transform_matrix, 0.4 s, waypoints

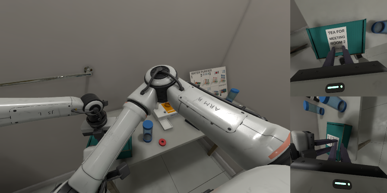R 388 20 131, 64 -18 -74, -71 21 -67, 14. L 456 23 90, 0 0 -100, -28 -96 0, 30. Base. Camera 149 -37 560, 74 -34 -58, -42 -91 0
right matrix: -0.275 -0.715 0.643 0.388 -0.961 0.206 -0.183 0.020 -0.001 -0.668 -0.744 0.131; gripper: 0.014
left matrix: 0.960 -0.280 0.003 0.456 -0.280 -0.960 0.001 0.023 0.003 -0.002 -1.000 0.090; gripper: 0.030
base: 0.000 0.000 0.000

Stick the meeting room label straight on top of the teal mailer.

right matrix: -0.275 -0.715 0.642 0.385 -0.961 0.206 -0.183 0.007 -0.001 -0.668 -0.744 0.134; gripper: 0.050
left matrix: 0.960 -0.280 0.003 0.457 -0.280 -0.960 0.001 0.024 0.002 -0.002 -1.000 0.098; gripper: 0.069
